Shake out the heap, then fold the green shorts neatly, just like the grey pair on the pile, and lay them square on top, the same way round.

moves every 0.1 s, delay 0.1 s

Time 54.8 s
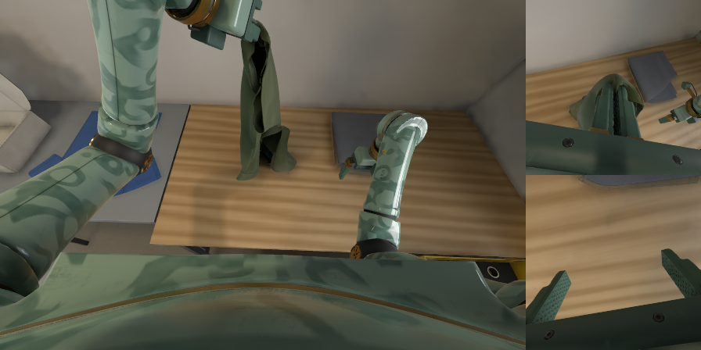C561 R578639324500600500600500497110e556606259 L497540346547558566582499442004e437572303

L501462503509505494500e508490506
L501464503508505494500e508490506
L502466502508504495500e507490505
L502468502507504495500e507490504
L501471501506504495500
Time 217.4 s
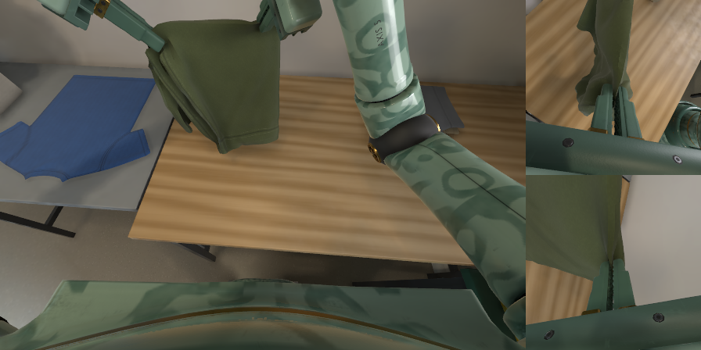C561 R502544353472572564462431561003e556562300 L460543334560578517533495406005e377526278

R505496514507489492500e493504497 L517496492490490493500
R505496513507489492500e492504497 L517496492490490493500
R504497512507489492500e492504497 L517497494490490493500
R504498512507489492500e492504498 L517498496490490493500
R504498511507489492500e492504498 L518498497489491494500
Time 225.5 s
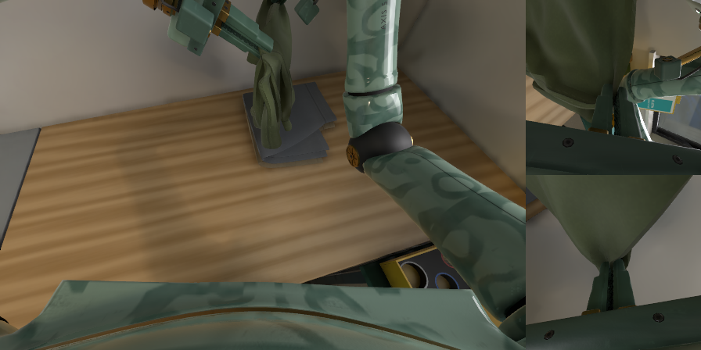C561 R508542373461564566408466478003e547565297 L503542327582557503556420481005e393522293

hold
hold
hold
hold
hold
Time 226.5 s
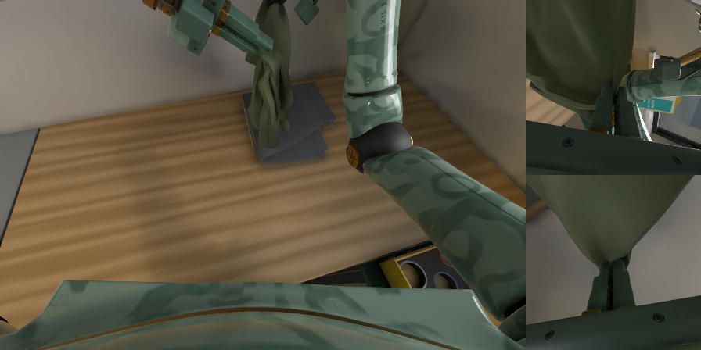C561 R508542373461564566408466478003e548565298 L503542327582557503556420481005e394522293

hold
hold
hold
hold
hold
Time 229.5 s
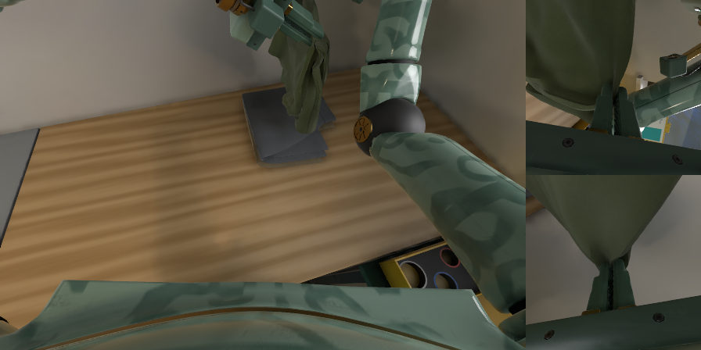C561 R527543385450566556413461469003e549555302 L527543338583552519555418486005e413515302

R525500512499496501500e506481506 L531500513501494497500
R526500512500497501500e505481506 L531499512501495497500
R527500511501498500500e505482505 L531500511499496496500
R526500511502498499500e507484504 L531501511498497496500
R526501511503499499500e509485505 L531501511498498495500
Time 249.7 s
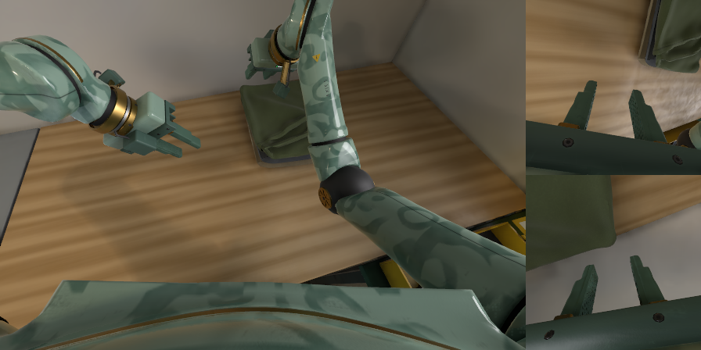C561 R497582371458576550410474465041e538580286 L462583312543588520588454512040e374517271

hold
R503503497499499498504
R504506495499497496509
R505508495499496494500
R506508495498497494515
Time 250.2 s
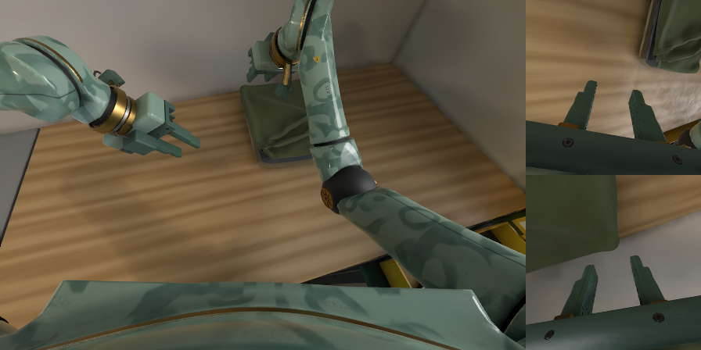C561 R498584370460578548410477463041e539581286 L462584312543588520588454512040e374517271

R506509494498497494500
R506509493498496494519
R506510492498495494500
R507511492498495493507
R507512492498495493500
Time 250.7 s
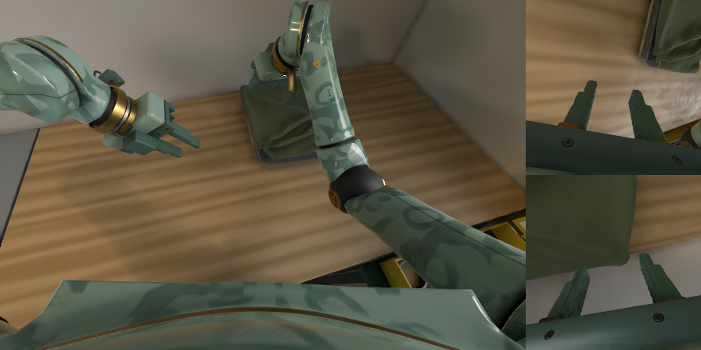C561 R501590366467584542411487456068e544582286 L462584312543588520588454512040e374517271

R507512491498496492507
R507513491498495492500
R508514491498495492505e504504497
R508515490498496493500e502506495
R507515490499496494500e500508493
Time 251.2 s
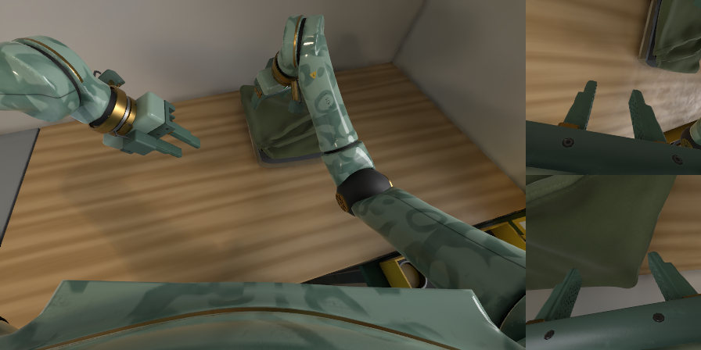C561 R505597362476590537414498449080e547584285 L462584312543588520588454512040e374517271

R507517490e498512489
R506518489e498514486
R506516489
R507513489499500500500
R507508488498500499500
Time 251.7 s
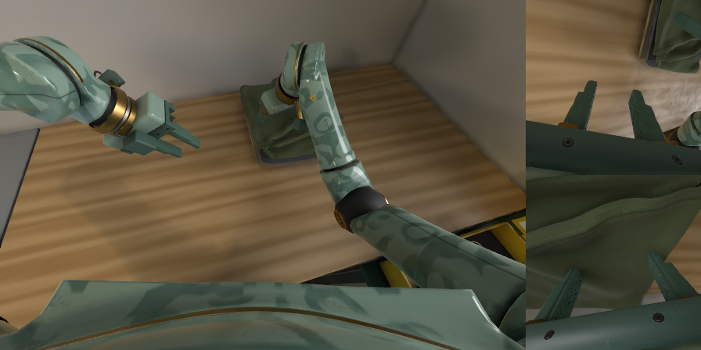C561 R508605357478591536415500447080e547590280 L462584312543588520588454512040e374517271

R507504488497500498500
R508502488496500497500
R508501487495500497500
R508500487495500497500
R508500487495500497500
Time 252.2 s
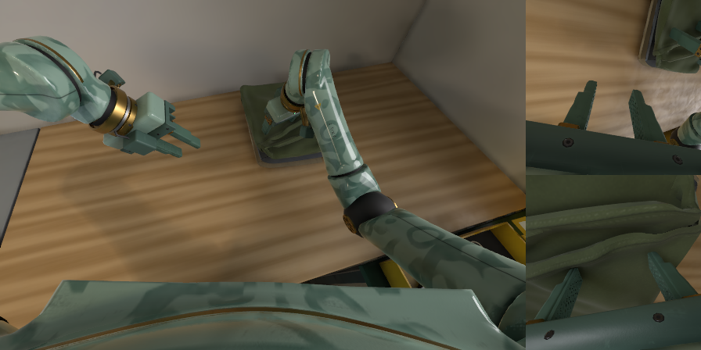C561 R512607350481594530415500447080e552592278 L462584312543588520588454512040e374517271

R509501487495500497500
R509501487495500497500
R508500487496500498500
R507500487497500498500
R507501487
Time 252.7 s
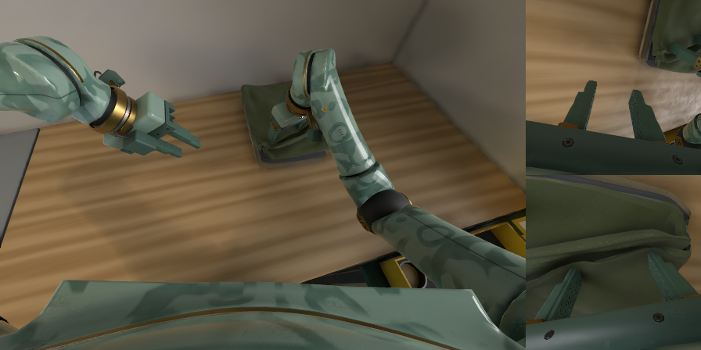C561 R517608344486596523415500447080e558592279 L462584312543588520588454512040e374517271

R508501488
R508500488
R508500487
R508501487
R507501488
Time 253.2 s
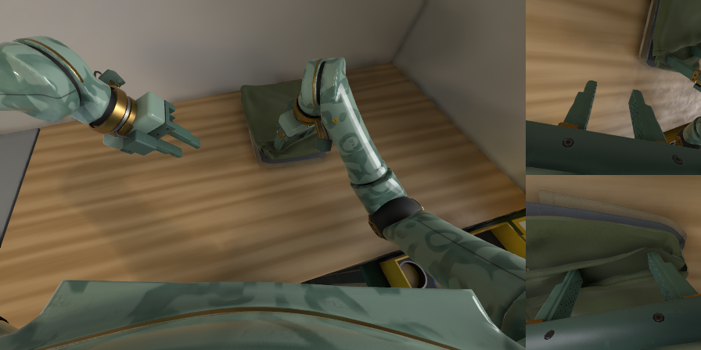C561 R521608336487597522415500447080e566594276 L462584312543588520588454512040e374517271

R507501489
R506500490
R506499491
R505498492
R505492492
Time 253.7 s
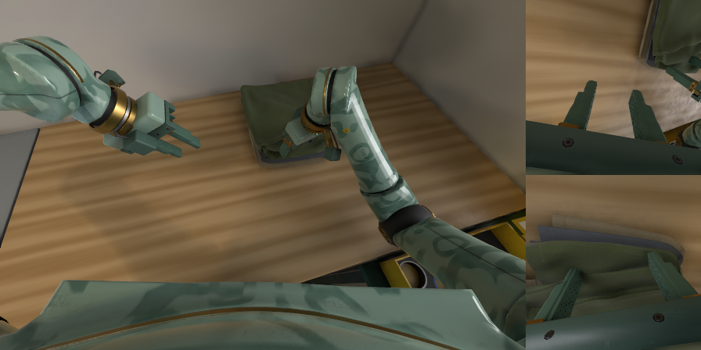C561 R524608332487597522415500447080e571595274 L462584312543588520588454512040e374517271

R504486493
R502482496
R499480500
R496477505
R494477509
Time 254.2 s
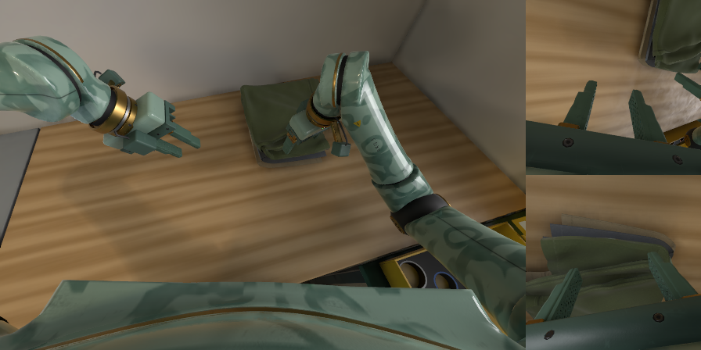C561 R524599331487597522415500447080e575589280 L462584312543588520588454512040e374517271

R494482512
R494487514501500501500
R496492515502500502500
R499495517503500502500
R503497519504500502500
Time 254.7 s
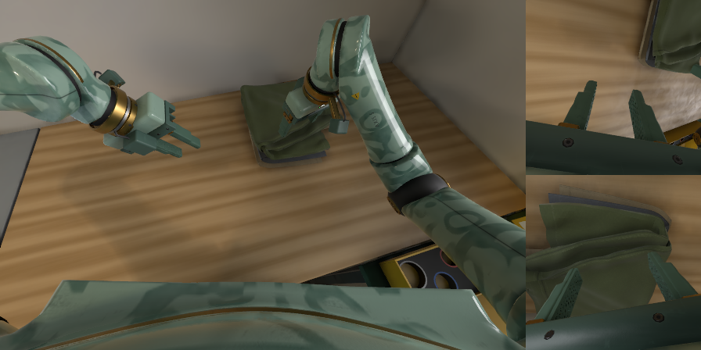C561 R522593338485596523415500447080e572584285 L462584312543588520588454512040e374517271

R505497521504500502500
R506497523504500502500
R508497524504500502500
R509498525503500502500
R511498525503500501500
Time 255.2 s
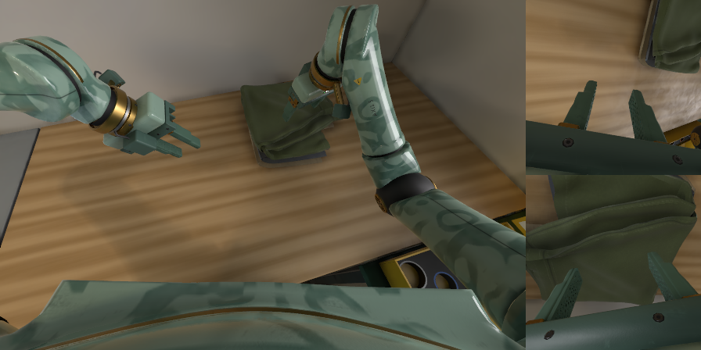C561 R525592350482594529415500447080e567585286 L462584312543588520588454512040e374517271

R511498525503500501500
R512498526504500502500
R512498526e486496504
R512498524503501501500e484495505
R511498523503501501500e483494505
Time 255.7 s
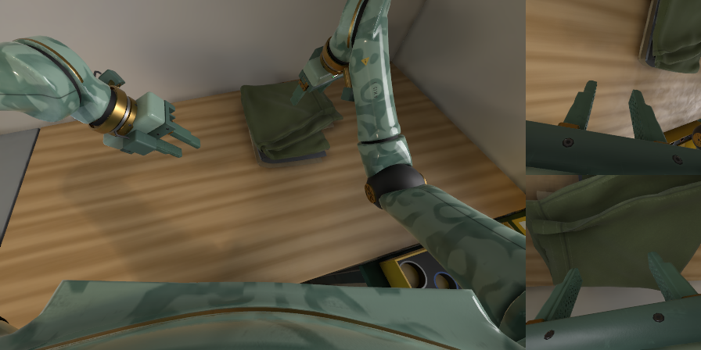C561 R532591363479592533415500447080e561582288 L462584312543588520588454512040e374517271

R511499521503500501500e484492505
R507499513
hold
hold
hold
R502501503500501500496
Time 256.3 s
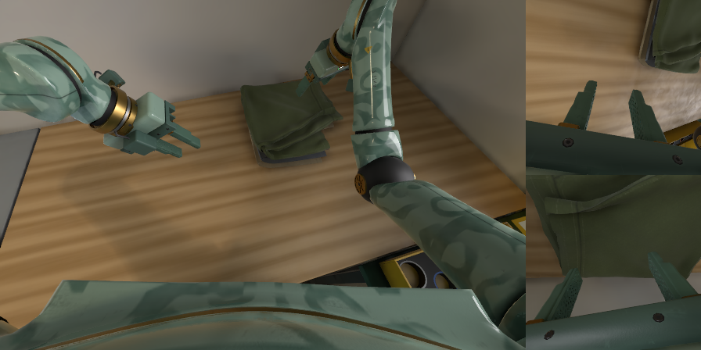C561 R535591370478591536415500447080e556580290 L462584312543588520588454512040e374517271

R503503506500502501491
R504504508500502501500
R505505507499502501495
R505505507499502501500
R505505507500502501494
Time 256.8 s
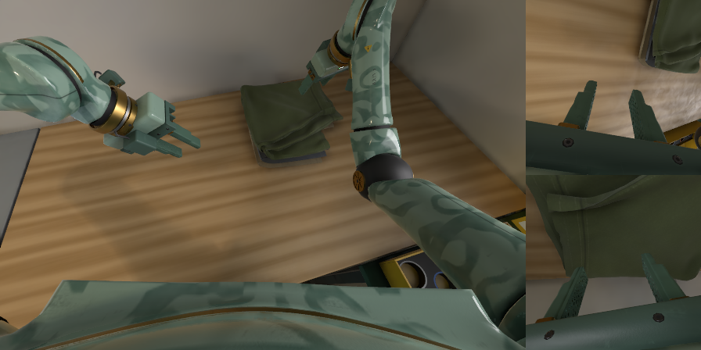C561 R537593373478591535414499449066e554578291 L462584312543588520588454512040e374517271

R505506506500503501500
R505507505500503502493
R504508504500503502500
R504508504500503501493
R504509503499503501500
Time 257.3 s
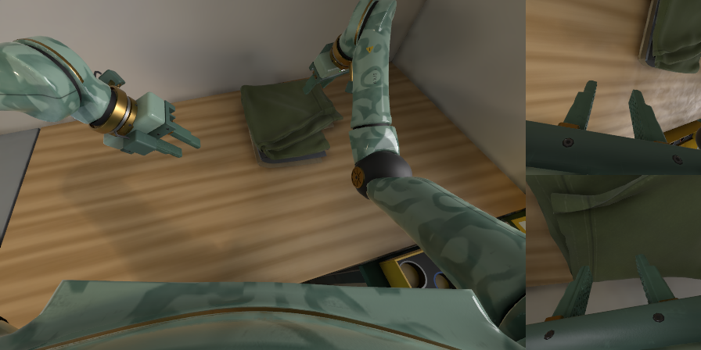C561 R539597377477590536412496453053e553578291 L462584312543588520588454512040e374517271

R504510502499503501500
R504511500500502501500
R503513498
R503514495
R503516493500500500497
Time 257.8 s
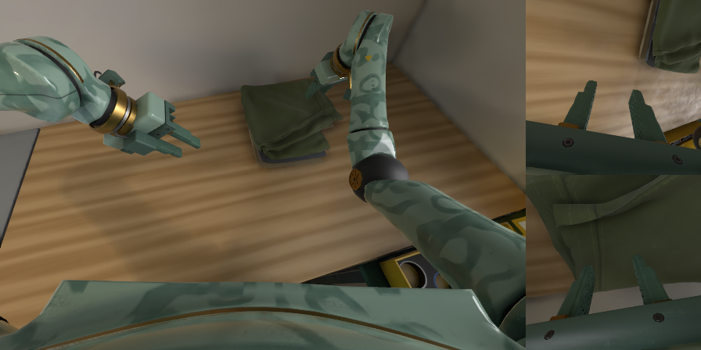C561 R541603377477590536410494457046e553579290 L462584312543588520588454512040e374517271

R503513491500500500497
R503509490499500500500
R504504491498500499500
R504502491497500499500
R504501490496500498500
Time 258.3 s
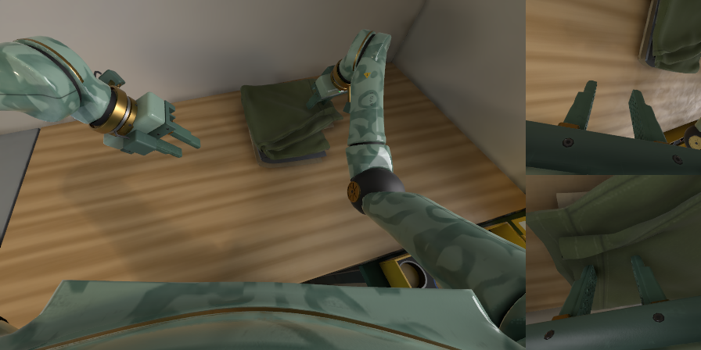C561 R543609373477591535410494457043e553584286 L462584312543588520588454512040e374517271

R505501490496500498500
R504500490496500498500
R504501489496500499500
R505501489497500499500e501503498
R505500489497500499500e499504497
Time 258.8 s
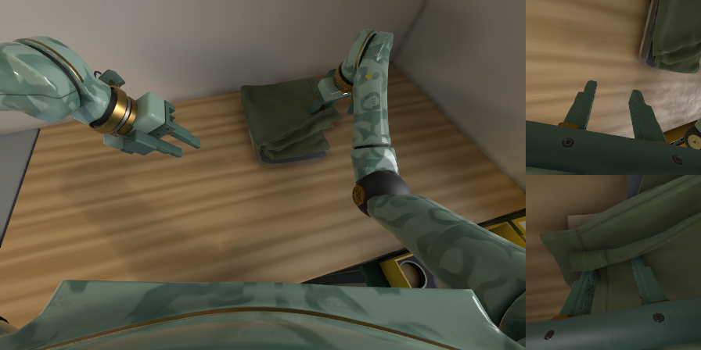C561 R545610367480594528410493458043e556586285 L462584312543588520588454512040e374517271

R504500489498500499500
R505501488
R505501487
R505501487
R505502488
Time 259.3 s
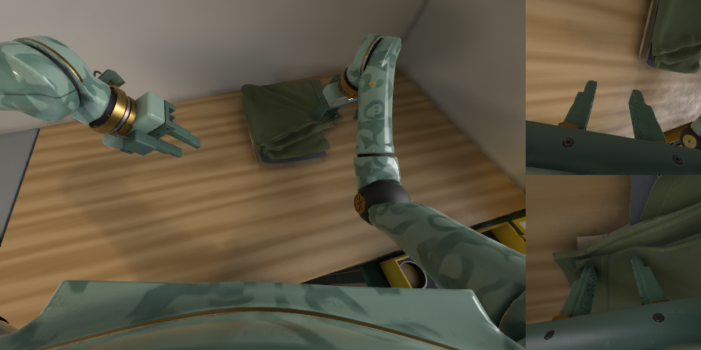C561 R547610362481595526410493458043e557589282 L462584312543588520588454512040e374517271

R505501488
R505501488
R505500488
R505499489
R505495490
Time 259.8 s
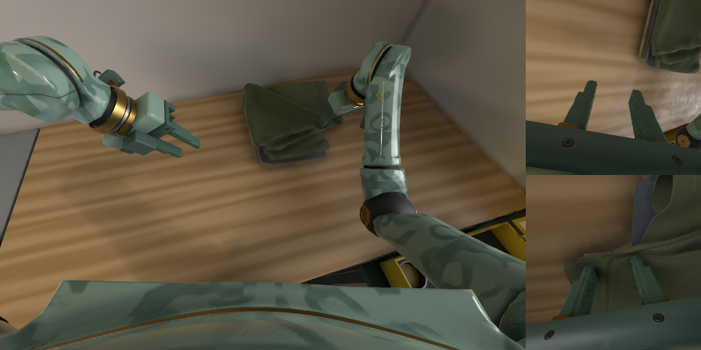C561 R550610356481595526410494458043e561593278 L462584312543588520588454512040e374517271

R505489491
R506483492499500500505
R507480495
R508478499500500500505
R510476501
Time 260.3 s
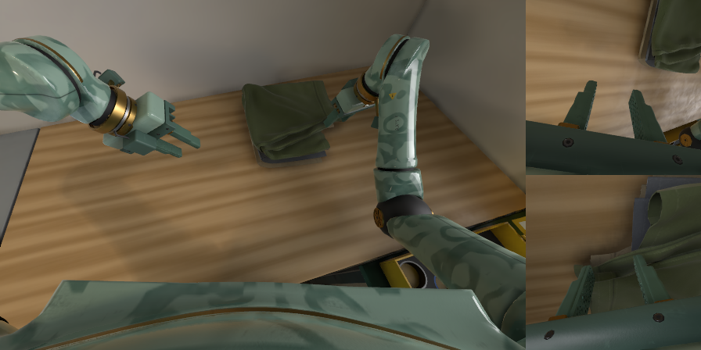C561 R553603352481595526409494458054e570591279 L462584312543588520588454512040e374517271

R513475502500500500505
R515477503
R515479503499500500503
R515482504500502500500
R514486504501504499500
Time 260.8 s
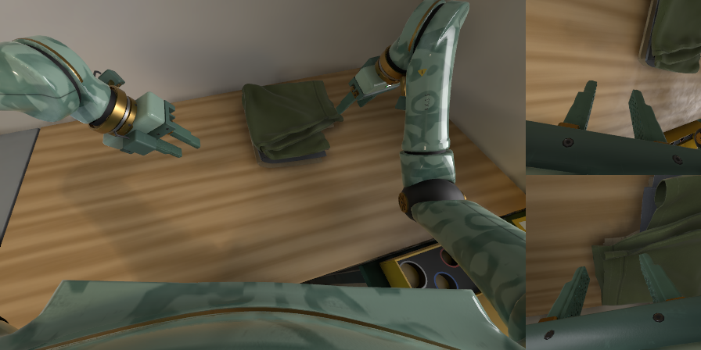C561 R561591353482595526409494459061e581583284 L462584312543588520588454512040e374517271

R514488504501506499500
R515489505501508499504
R516490505502509499500
R515492504502508498500
R515492504502507498500
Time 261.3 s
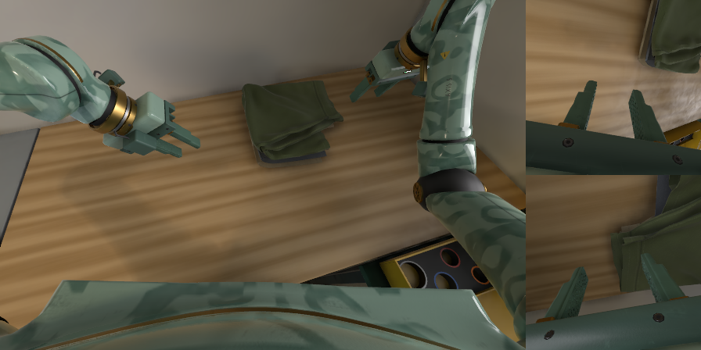C561 R569585356487595530405496470065e584580285 L462584312543588520588454512040e374517271

R514493505501507499503
R514495505501507499500
R513496504501507499500
R513497503501506499500
R511497503501505498500
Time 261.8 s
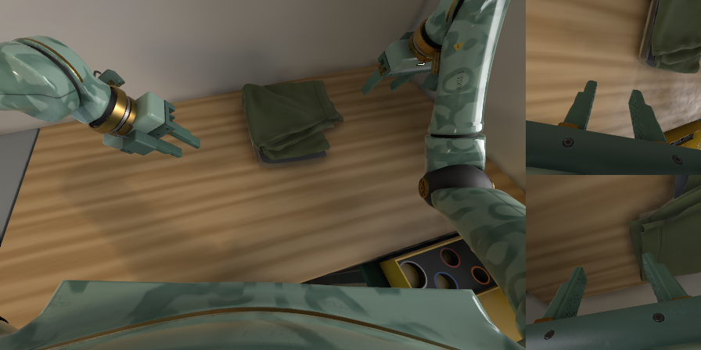C561 R576582358493594533401499483068e585578286 L462584312543588520588454512040e374517271

R507498502501503499500
hold
hold
hold
R494501503501500500497
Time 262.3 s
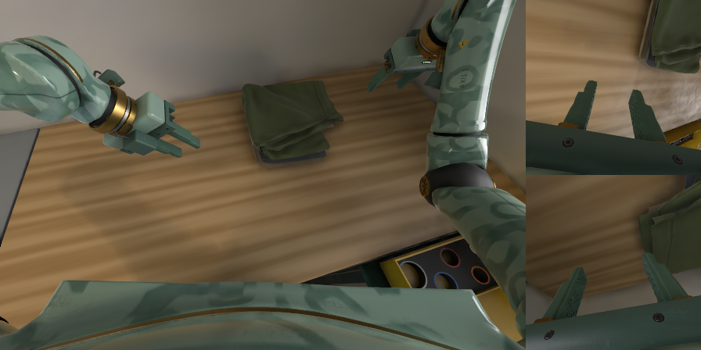C561 R578582359495594534401500486068e585578286 L462584312543588520588454512040e374517271

R489502507501499500494
R485503509501499500500
R484504510502499501496
R482505511502498501500
R481506513502498501495
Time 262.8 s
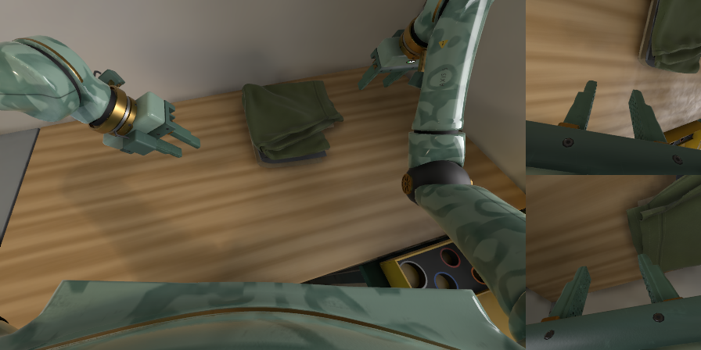C561 R571584364493593536401499484058e575579289 L462584312543588520588454512040e374517271

R480507514502498501500
R479508515503498501495
R480509515503498501500
R479510516503498501495
R480510516503498501500
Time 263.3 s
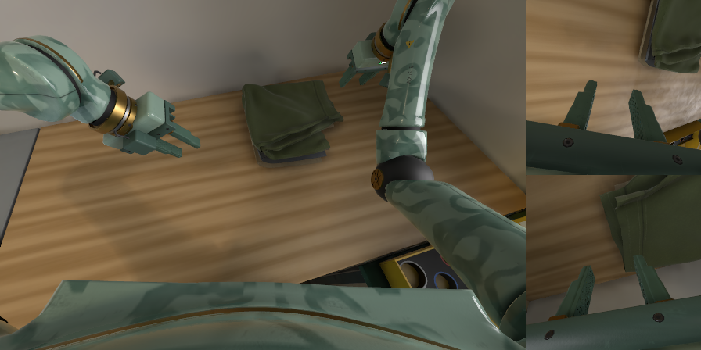C561 R561589371490592539402498481043e564579290 L462584312543588520588454512040e374517271

R480510517503498501495
R480511518
R480512520503499500496
R482513519503499500500
R484513518503499500496
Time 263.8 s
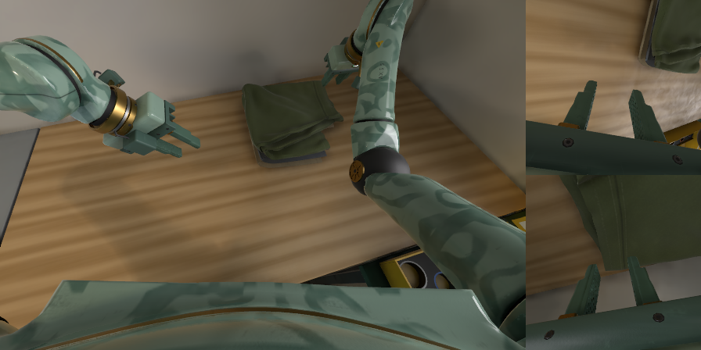C561 R550595382488590542403498477034e552576292 L462584312543588520588454512040e374517271

R487513514503499500500
R490514511
R493515507
R496516505501500500500
R498517503
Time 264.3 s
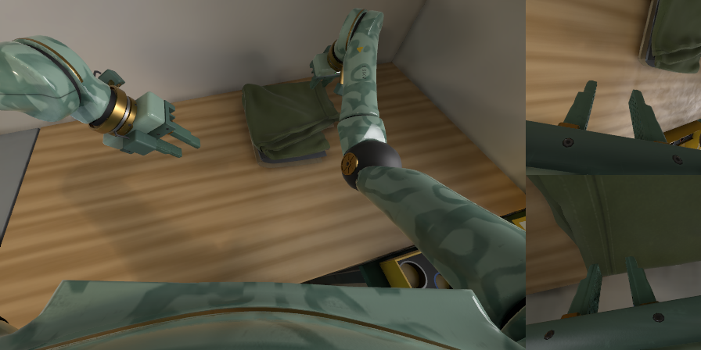C561 R544604388487589545403498476030e547573293 L462584312543588520588454512040e374517271

R499515501
R499508500
R500502500
hold
hold
hold
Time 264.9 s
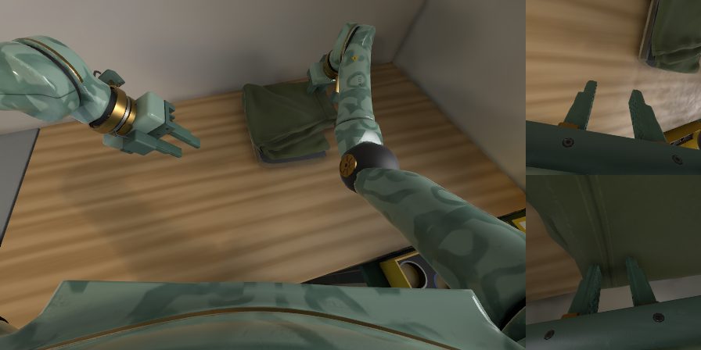C561 R544608389487588545403498476030e546574293 L462584312543588520588454512040e374517271

hold
R500500499
R500502499
R500503500
R500503500
R500502500
R500502499
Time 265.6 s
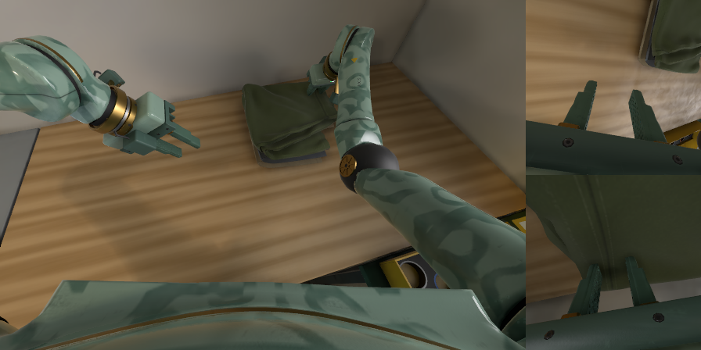C561 R544610389487588545403498476030e546574293 L462584312543588520588454512040e374517271

R500502499
R500503499
R500503499
R500499500
hold
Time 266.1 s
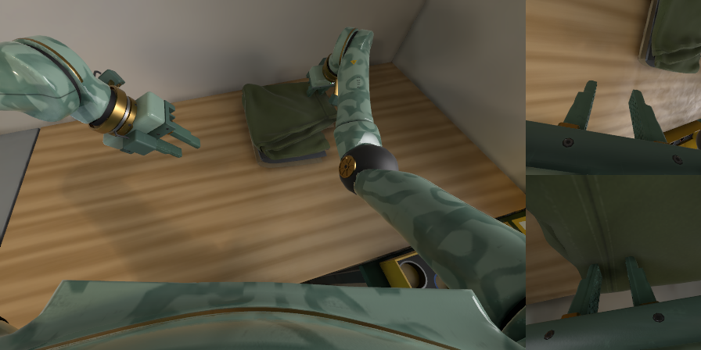C561 R544610389487588545403499476030e546574293 L462584312543588520588454512040e374517272

hold
hold
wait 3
R499500501500499500500
R497500502
R496500503500499500500
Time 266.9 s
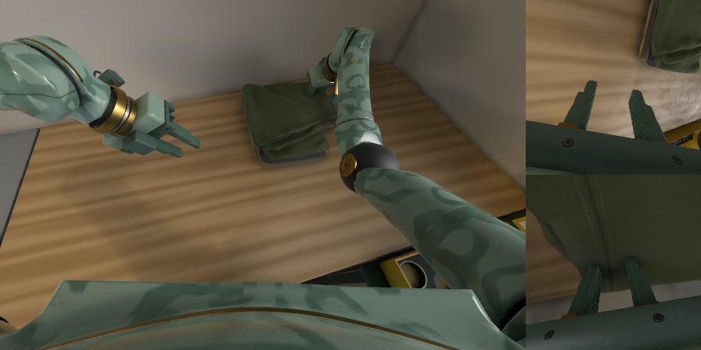C561 R544610389487588545403499475030e546573293 L462584312543588520588454512040e374517271

R496500503500498500500
R496500503
R497500503500499500500
R496500503500499500500
R496500504500498500500
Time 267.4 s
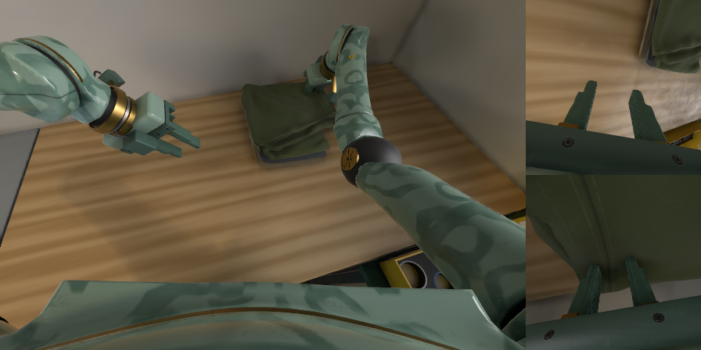C561 R542610391486589544404499473030e546571295 L462584312543588520588454512040e374517271

R496500504
R498500503501499501500
hold
R499500500500499500500
R499500500
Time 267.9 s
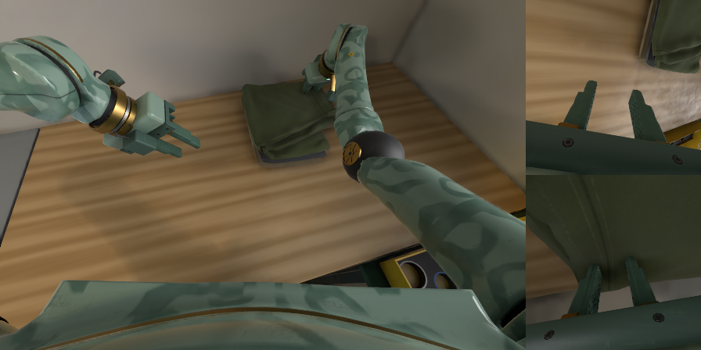C561 R541610392485588544404498471030e547569296 L462584312543588520588454512040e374517272

R500500500500500500500
hold
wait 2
R500498500
R500496500
R500494500
